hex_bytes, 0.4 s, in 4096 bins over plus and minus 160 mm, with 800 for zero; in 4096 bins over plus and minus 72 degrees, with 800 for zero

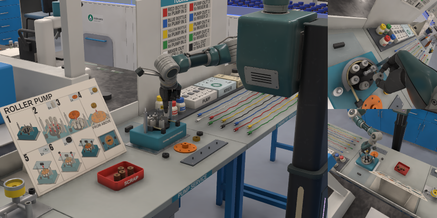R 8 632 1789, 1 100 1, 11 -1 99, 7, tips 15 31 124, 16 61 125, 7 45 63, -10 43 56, -22 42 51. Base. Camera 768, 0 33 94, 100 0 0

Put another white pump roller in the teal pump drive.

7F680287A800800800FFF800800800800800800800800800800800800800800800800800800
